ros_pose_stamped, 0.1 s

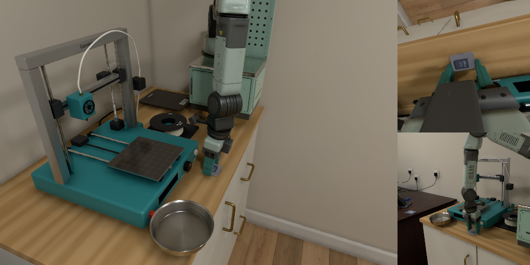R 372 72 18, -1 -14 -99, 100 -2 0, 49. Camera 1026 289 558, -79 -32 -52, -38 92 2
pose: {position: {x: 0.3717, y: 0.0719, z: 0.0179}, orientation: {x: 0.712, y: 0.699, z: -0.050, w: 0.046}}
gripper: {position: 0.0494}

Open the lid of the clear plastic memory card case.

pose: {position: {x: 0.3723, y: 0.0822, z: 0.0285}, orientation: {x: 0.694, y: 0.684, z: -0.157, w: 0.159}}
gripper: {position: 0.0430}
